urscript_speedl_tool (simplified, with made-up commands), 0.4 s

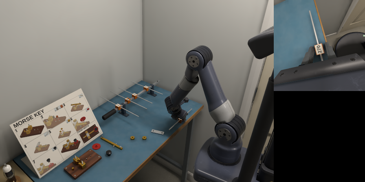R 258 965 1194, 36 83 43, 75 1 -66, 37. Base. Camera 994, -1 54 84, 100 2 0

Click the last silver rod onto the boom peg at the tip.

speedl(in_tool([0.000, 0.000, 0.000, 0.00, 0.00, 0.00]), a=5)
rq_move(255)
set_base([0.000, 0.000, 0.000])
